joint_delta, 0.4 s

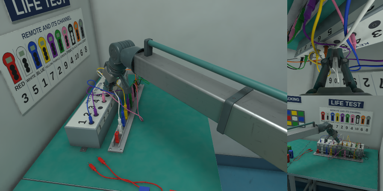R joints -48 93 269 269 2 -59 -4, 799 840 138, 36 44 -82, -78 62 0, 10. Torso joints 579. Base. Camera 120 570 538, 83 15 -53, 15 -99 -4

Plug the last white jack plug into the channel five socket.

R490499492492493501512490 B500500500
